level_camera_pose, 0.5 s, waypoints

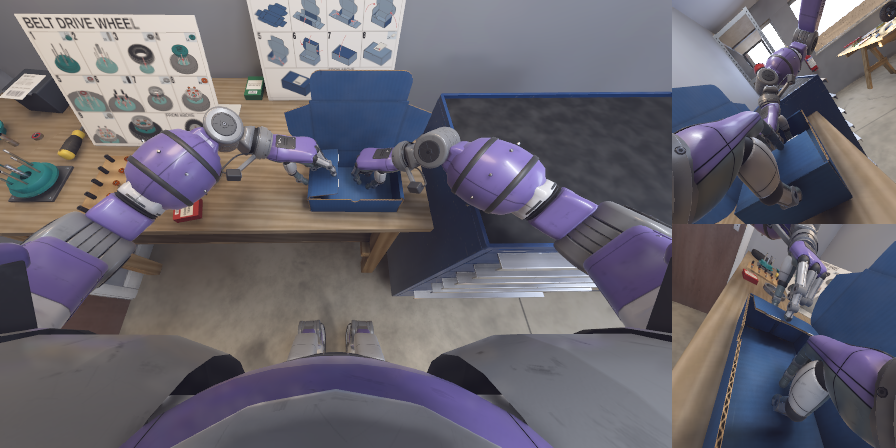R 76 520 360, -11 99 5, -90 -13 42, 6, tips 17 31 122, 16 59 124, 7 45 65, -10 42 58. L -45 459 335, 38 92 2, -92 38 -5, 40, tips 15 -10 124, 15 -87 125, 6 -43 74, -10 -40 66. Base. Head 0 66. Camera 537, 0 91 41, 100 0 0
R519630340489599505410487542006t500500500i500500500m500500500r500500500 L489615334538592502408538495040t500500500i500500500m500500500r500500500 B500500500 E500500

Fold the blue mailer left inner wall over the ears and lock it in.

R518633340488599506410486542002t498502500i500501500m500499500r500499501 L488620334509600500401509494036i500507500m500500499
